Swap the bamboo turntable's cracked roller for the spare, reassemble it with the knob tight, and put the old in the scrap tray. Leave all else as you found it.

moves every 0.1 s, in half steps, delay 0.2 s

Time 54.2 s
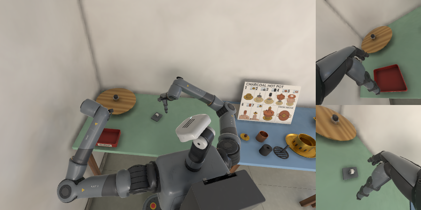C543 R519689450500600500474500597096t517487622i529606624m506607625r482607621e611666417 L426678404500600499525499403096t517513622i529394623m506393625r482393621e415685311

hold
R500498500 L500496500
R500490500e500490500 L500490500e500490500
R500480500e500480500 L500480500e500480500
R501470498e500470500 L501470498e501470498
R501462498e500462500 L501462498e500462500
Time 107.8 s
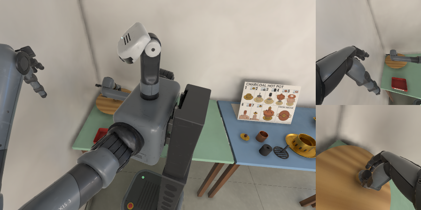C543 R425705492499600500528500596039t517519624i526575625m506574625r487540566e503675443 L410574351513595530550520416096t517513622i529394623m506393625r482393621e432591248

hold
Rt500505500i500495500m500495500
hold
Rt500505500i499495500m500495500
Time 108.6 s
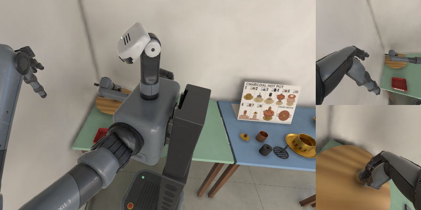C543 R425705492500600500535500594029t517523624i526569625m506569625r487540566e501675442 L410574351513595530550520416096t517513622i529394623m506393625r482393621e432592248

Rt502519495i499492498m500492497
R500498500500482500500t502520495i499490498m500491498r500500497
R502500501498440499500r500500497e564492524
R502500501498404499500m500491497
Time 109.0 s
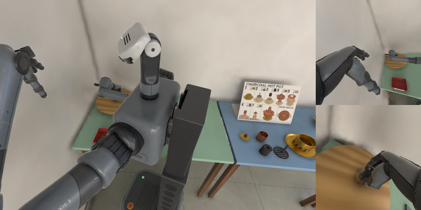C543 R425705492500600500533500594026t517525623i525568624m506568624r487540563e501675442 L410574351513594530550520416096t517513622i529394623m506393625r482393621e432592248

R502500501500390500500r500500497
R500500500500386500500e604456546
R500500500498386499500
R500500500498388499500i499490497r500501498
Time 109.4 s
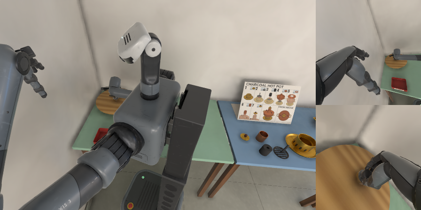C543 R425705492500600500465500594026t517525623i525568625m506567624r487540560e518672448 L410574351513594530550520416096t517513622i529394623m506393625r482393621e432592248

R500500500497388501500
R500500500497388501500
R502500501497394501500r500501499
R502500501498400499500
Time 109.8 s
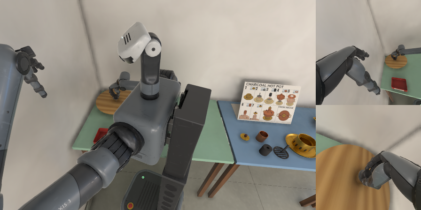C543 R425705492501600500407501537026t517525624i525568625m506567624r487541558e534657461 L410574351513594530550520416096t517513622i529394623m506393625r482393621e432592248

R502500501498404499500
R500500500498404499500e441484528
R500498500497430501500
R500498500497468501500
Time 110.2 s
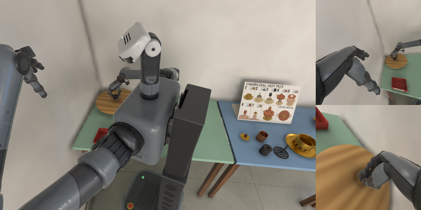C543 R425705492501600501406501465026t517525624i525568624m506567624r487542557e531641474 L410574351513594530550520416096t517513622i529394623m506393625r482393621e432592248

hold
hold
R500498500500502500500t501518495i499491498m500493498r500501499
R500498500500504500500t500508498i500496499m500497499
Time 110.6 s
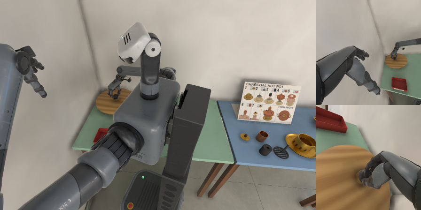C543 R425705492500600500417500445026t517525624i525568624m506567624r487542557e524641475 L410574351513595530550520416096t517513622i529394623m506393625r482393621e432592248

R500498500500506500500t500499500i500501500m500501500r500499500
R500500500500512500500i500501500r500499501
R500500500501544498500t500499500i500502500m500501500
R500502500501580498500t500498500i500502500m500502500e550522473
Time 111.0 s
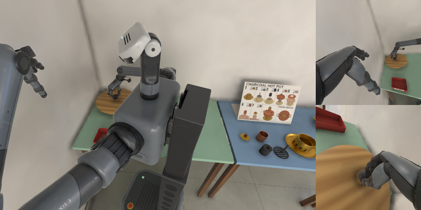C543 R425705492500600500415500448029t517523624i526569625m506568624r487542557e525641475 L410574351513595530550520416096t517513622i529394623m506393625r482393621e432592248

R501502498500596500500t500496500i500504500m500504500e550546456
R501498498501600503500i500505500m500505500r500499504
R499498497503604503500i500503500r500499505e515576437
R498500499504608501500r500498506
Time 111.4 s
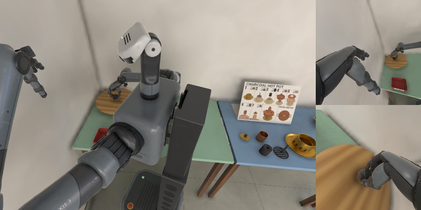C543 R425705492501600499400501502035t517520624i526572625m506571624r487542557e533646470 L410574351513595530550520416096t517513622i529394623m506393625r482393621e432591248

R497500501502610501500m500501500r500500506
R498500499502612501500r500500504
R498502499503612499500
R500500500503612499500r500500501
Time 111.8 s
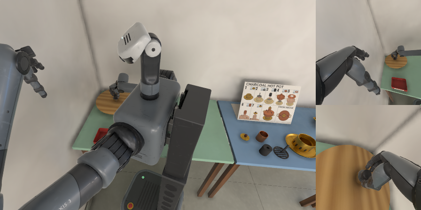C543 R425704492500600499432500573039t517519624i526574625m506574624r487540565e532662457 L410574351513595530550520416096t517513622i529394623m506393625r482393621e432591248

R500500500503612499500e394534459
R499502497501610498500
R500500496501582498500
R500500496501538498500
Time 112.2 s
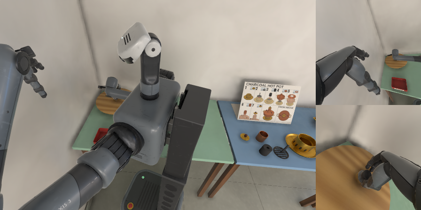C543 R425704493499600500508500600039t517519624i526574625m506574624r487540566e512673445 L410574351513595530550520416096t517513622i529394623m506393625r482393621e432591248

hold
hold
Rt500501500
Rt500505500i500495500m500495500
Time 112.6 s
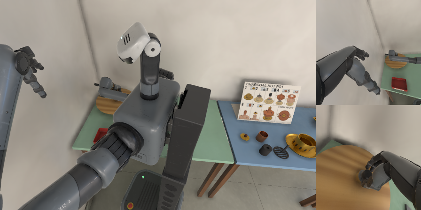C543 R425705492500600500534500594039t517519624i526574625m506574624r487540566e501675442 L410574351513595530550520416096t517513622i529394623m506393625r482393621e432592248

hold
Rt500505500i500495500
Rt500504500i500495500m500495500
Rt500501500i500499500
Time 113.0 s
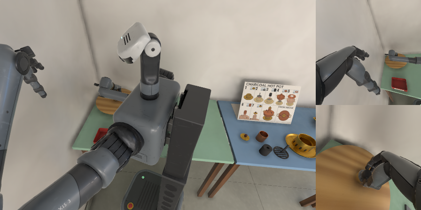C543 R425705492500600500534500594031t517523624i526570625m506570624r487540566e501675442 L410574351513595530550520416096t517513622i529394623m506393625r482393621e432592248

Rt500504499i500498499m500499499
Rt501512497i500494498m500497498r500500498
Rt502518496i499492498m500495498r500500497
R500500500500472500500t501513497i500494499m500495499
R501500503500428500500t501513497i499493499r500500497e577492529
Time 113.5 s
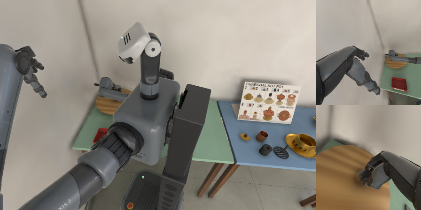C543 R425705492500600500534500594027t516525623i526569624m506568624r487540565e501675442 L410574351513595530550520416096t517513622i529394623m506393625r482393621e432592248

R501498503498398499500i499492498m500494498r500500497
R502500501498388499500t502516496i499492498m500494498
R500500500500386500500t502518495i499491497m500493497r500500497e602452548
R500500500500386500500t502519495i499491498
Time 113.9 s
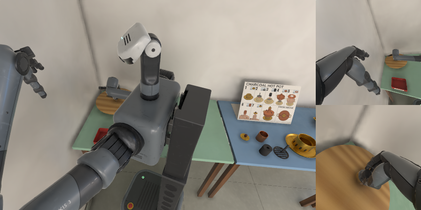C543 R425705492501600500480500598026t517525623i525568624m506567624r487540562e514673447 L410574351513594530550520416096t517513622i529394623m506393625r482393621e432592248

R500500500497386501500m500493498r500501497
R500500500497388501500
R500500500497392501500
R500500500498398499500r500501499
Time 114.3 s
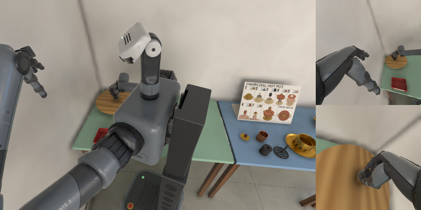C543 R425705492501600500413501550025t517526623i525568624m506567624r487541558e532661458 L410574351513594530550520416096t517513622i529394623m506393625r482393621e432592248

R500500500498402499500e471434555
R500500500498402499500
R500498500497408501500
R500498500497442501500
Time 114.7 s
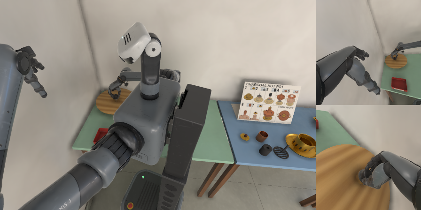C543 R425705492501600501403501477025t517526623i525568625m506567624r487542557e533643472 L410574351513595530550520416096t517513622i529394623m506393625r482393621e432592248

hold
hold
hold
Rt500512497i500494498m500496498r500501499
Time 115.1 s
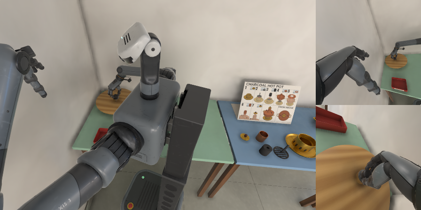C543 R425704492500600500416500445025t517526623i525568625m506567624r487542557e525641475 L410574351513595530550520416096t517513622i529394623m506393625r482393621e432592248

R498500499500504500500t500504499i500498499m500498499r500501500
Rt500499500i500501500m500501500r500499500
R500498500500510500500t500499500i500501500r500499501
R500500500501542498500t500499500i500502500m500502500
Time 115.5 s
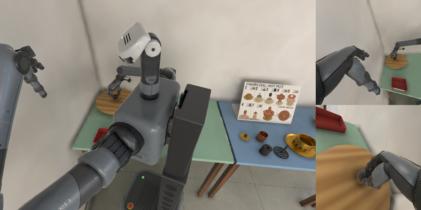C543 R425705492500600500415500447027t517524624i525568624m506567624r486543557e525642475 L410574351513595530550520416096t517513622i529394623m506393625r482393621e432592248

R500502500501576498500t500499500i500503500m500503500
R501500498502592501500t501496500i500505500m500505500r500500501e552516473
R500498496501594503500t500496500r500499505
R499498497501598503500m500504500r500499505
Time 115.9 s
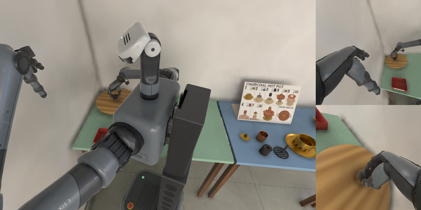C543 R425705492502600500402502482032t517522624i526571624m506570624r487542557e530641474 L410574351513595530550520416096t517513622i529394623m506393625r482393621e432592248

R497500501501602503500r500499506e498588435
R497500501502604501500r500499505
R499500502502606501500
R500498500504606500500r500500502
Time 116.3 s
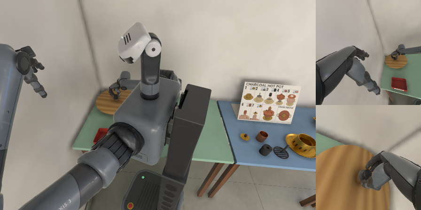C543 R425705492500600499415501552039t517519624i526575624m506574624r487540564e535654464 L410574351513595530550520416096t517513622i529394623m506393625r482393621e432592248

R500500500503606499500
R498500499503606499500
R498500499503604499500e396530464
R499500497503578499500
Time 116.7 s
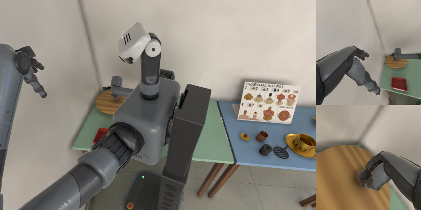C543 R425704492499600499477501597040t517518624i526575624m506575624r487540566e522669451 L410574351513595530550520416096t517513622i529394623m506393625r482393621e432591248

R501500498501536498500t500501500
hold
hold
hold
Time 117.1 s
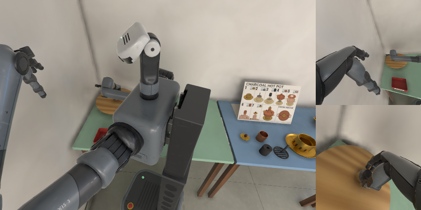C543 R425705492500600500521500598039t517519624i526575624m506575624r487540566e506673445 L409574351513595530550520416096t517513622i529394623m506393625r482393621e432592248

hold
Rt500503500i500497500m500498500
Rt500505500i499492500m500492500
Rt500505500i499491500m500491500
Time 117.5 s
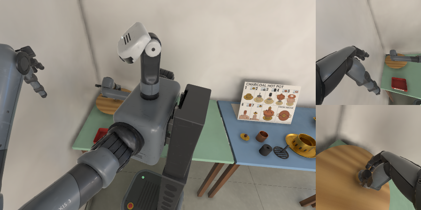C543 R425705492500600500521500598039t517519624i526575624m506575624r487540566e506673446 L410574351513595530550520416096t517513622i529394623m506393625r482393621e432592248

Rt500505500i500496500m500496500
Rt500501500i500501500m500501500
Rt500508498i500497499m500498499r500500499
Rt501515496i499493498m500494498r500500497
Rt501519495i499490498m500491497
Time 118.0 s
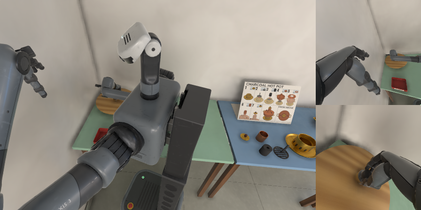C543 R425704492500600500520500598029t517523624i526569625m506569624r487540566e506673446 L410574351513595530550520416096t517513622i529394623m506393625r482393621e432592248

R500500500500492500500r500500497
R499500502500454500500t501518495i499489498m500491497r500500497
R501500503500414500500t502518495e588478533
R502500501500396500500t503519495r500500497
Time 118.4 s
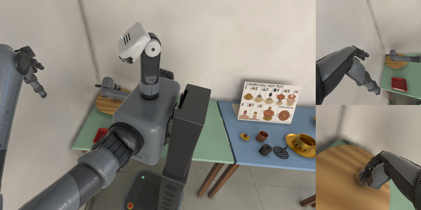C543 R425705492500600500518500598026t517525623i525568625m506568624r487540563e507673446 L410574351513595530550520416096t517513622i529394623m506393625r482393621e432592248

R502500501498394499500i499491498r500500497
R500500500498392499500e583440551
R500500500498392499500r500501498
R500500500497392501500
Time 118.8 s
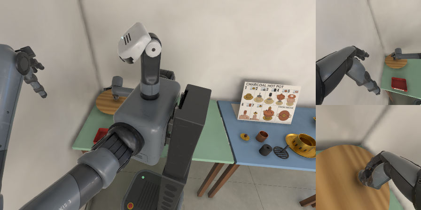C543 R425704492501600500451500587026t517525623i525567625m506567624r487540560e525667454 L410574351513594530550520416096t517513622i529394623m506393625r482393621e432592248

R500500500497396501500
R502500501497402501500i499491497r500501499
R502500501498406499500
R501502503498406499500e459456537
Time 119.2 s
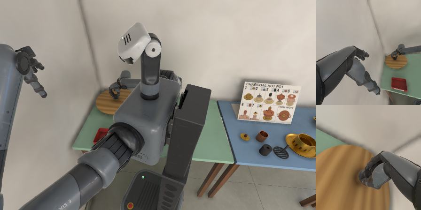C543 R425704492501600500404501526026t517525623i525567625m506567624r487541558e535649467 L410574351513594530550520416096t517513622i529394623m506393625r482393621e432592248

R501500503498406499500
R500496500497428501500
R498494499497466501500
R500490500
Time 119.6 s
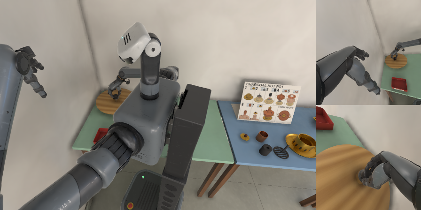C543 R425704492501600501409501458026t517525623i525567624m506567624r487542557e528639476 L410574351513594530550520416096t517513622i529394623m506393625r482393621e432592248

R500486500
R501484498
R499484497
R500486500
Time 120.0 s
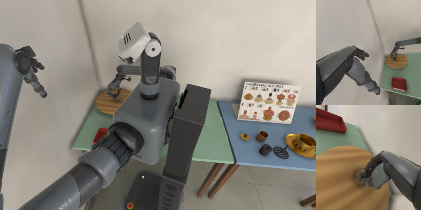C543 R425703492500600500416500445026t517525623i525567624m506567624r487542557e525639477 L410574351513595530550520416096t517513622i529394623m506393625r482393621e432592248

hold
hold
R499498497
R496488488
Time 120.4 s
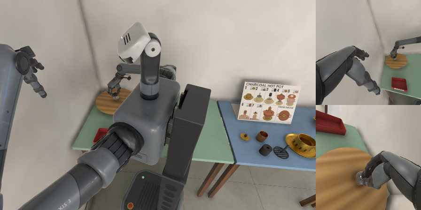C543 R425700492500600500416500445026t517525623i525567624m506567624r487542557e525637477 L410574351513595530550520416096t517513622i529394623m506393625r482393621e432592248

R492480471500498500500
R485484440
R477494413
R474500399500498500500
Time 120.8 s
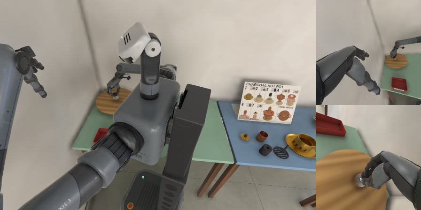C543 R424698489500600500417500445026t517525623i525567624m506567624r487542557e526637477 L410574351513595530550520416096t517513622i529394623m506393625r482393621e432592248

R474500394
R474500394
R474502394499498502500
R473504396
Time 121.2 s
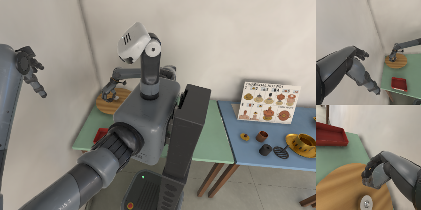C543 R419697469500600500417501444026t517525623i525567624m506567624r487542557e525639476 L410574351513595530550520416096t517513622i529394623m506393625r482393621e432591248

R473510401500498500500
R479536418500498500500
R485562440
R495580470
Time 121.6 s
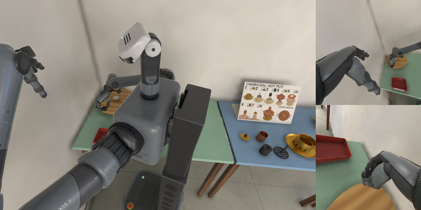C543 R413698446500600500418500443026t517525623i525567624m506567624r487542557e520645474 L410574351513595530550520416096t517513622i529394623m506393625r482393621e432591248

R499584491
R502574501
R502558501
R500542500
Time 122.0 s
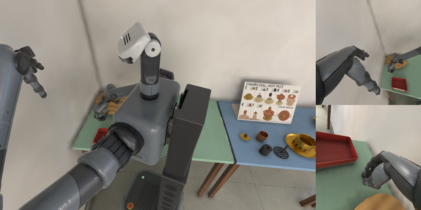C543 R412714438500600500418500442026t517525623i525567624m506567624r487542557e517654469 L410574351513595530550520416096t517513622i529394623m506393625r482393621e432591248

R500528500
R500514500
hold
hold
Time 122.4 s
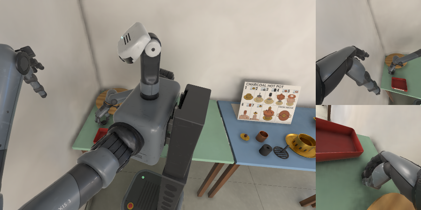C543 R411724438500600500418500442026t517525623i525567624m506567624r487542557e516657466 L410574351513595530550520416096t517513622i529394623m506393625r482393621e432592248

hold
Rt502515496i499493498m500494498r500501499
Rt501505499i500498499m500498499r500501500
Rt500499500i500501500m500501500r500499500
Rt500499500i500501500m500501500r500499501
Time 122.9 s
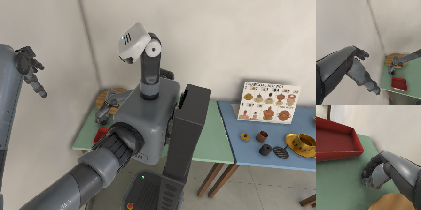C543 R411724438499600500418500442026t517525623i525567624m506567624r486543557e516657466 L410574351513595530550520416096t517513622i529394623m506393625r482393621e432592248

Rt500498500i500502500m500502500
R502502501t500498500i500502500m500502500
Rt500494500i501506500m500506500r500500501
Rt500487500i501513500m500512500r500499505
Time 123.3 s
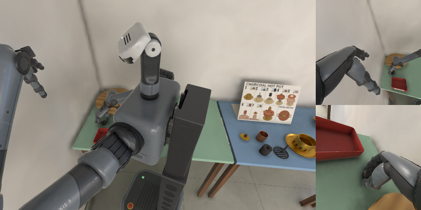C543 R411724438500600500418500442030t517523623i526569624m506569624r487542557e516657466 L410574351513595530550520416096t517513622i529394623m506393625r482393621e432592248

Rt500482500i502519500m500514501r500498506
Rt500483500i502518500r500499506
Rt500494500i501514500r500500504
Rt500501500i500504500m500504501r500500503
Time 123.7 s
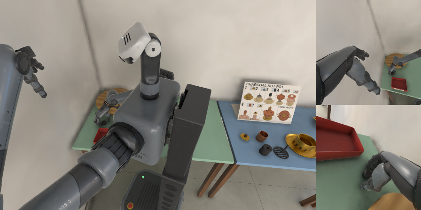C543 R411724438500600500418500442057t517509623i527583624m506581624r487540562e516657466 L410574351513595530550520416096t517513622i529394623m506393625r482393621e432592248

Rt500504500i500496500
R500500500t500503500i499493500m500505500
R500496500t500502500m500505500r500500501
R500478500
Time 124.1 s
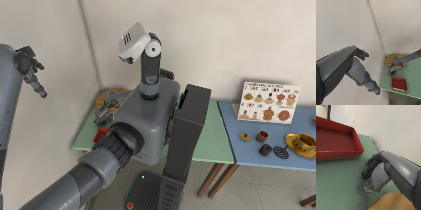C543 R411724438499600500418500442063t517507623i527589624m506583624r487540566e516657466 L410574351513595530550520416096t517513622i529394623m506393625r482393621e432592248

R500454500m500500501
R501432503m500498500
R502418505
R507418525500504500500
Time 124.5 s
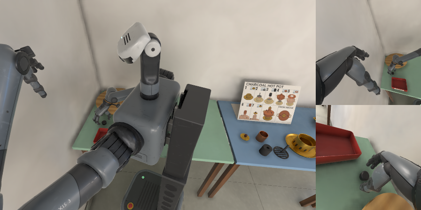C543 R412717438500600500418500442062t517508623i527585624m506587625r487540567e517655468 L410574351513595530550520416096t517513622i529394623m506393625r482393621e432592248

R512430550500508500500
R521458577498514499500
R526482595498516499500
R529496604500518500500
